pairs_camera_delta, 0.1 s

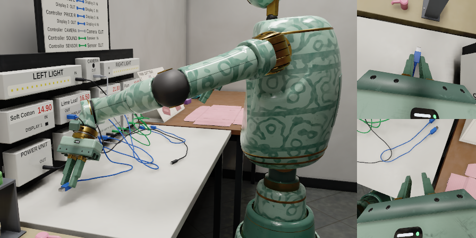R 115 -91 1651, -52 85 7, -24 -22 94, 28. L -292 168 931, -21 90 -37, -94 -8 34, 15. Base. Camera 425, 0 -98 -22

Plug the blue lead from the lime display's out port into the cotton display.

R: position x=+0 y=+0 z=+0 | L: position x=+0 y=-18 z=-2 rotation rx=+0.0 ry=+2.4 rz=+0.5 grip=-15
